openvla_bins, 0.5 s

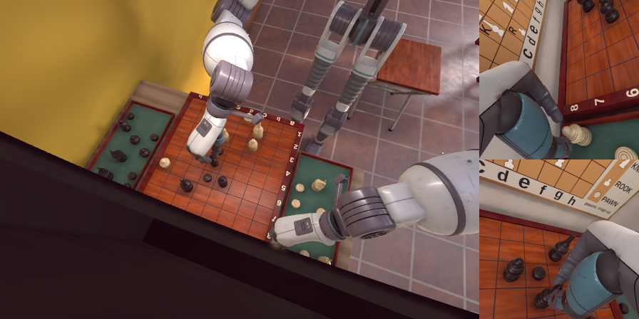R -90 -11 706, 2 38 93, -76 61 -23, 0, tips 21 43 154, 24 71 156, 8 55 83. L 133 225 634, 3 58 82, 100 -9 2, 13, tips 21 -34 154, 23 -82 155, 8 -54 93. Base. Camera 754, -1 -38 -93

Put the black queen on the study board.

128 130 133 128 128 128 0 128 128 128 128 128 128 128 128 128 128 132 137 128 128 128 28 128 128 128 128 128 128 128 128 128 128 128 128
